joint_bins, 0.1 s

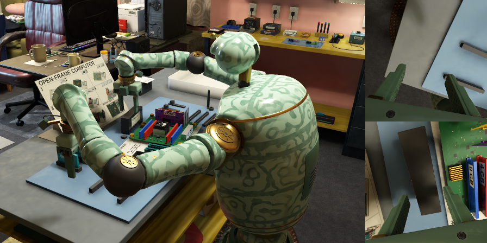R joints 116 8 -104 47 -108 109 -99, 651 -108 934, -1 -1 -100, -98 -18 1, 54. L joints 133 76 -99 106 -128 135 -10, 442 421 1003, 0 0 -100, 17 -99 0, 63. Torso joints 198. Base. Camera -240 1085 1595, 42 -80 -44, -88 -47 2

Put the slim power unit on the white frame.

128 130 128 129 128 127 128 126 128 128 128 128 128 128 128 147 128 128 128 128
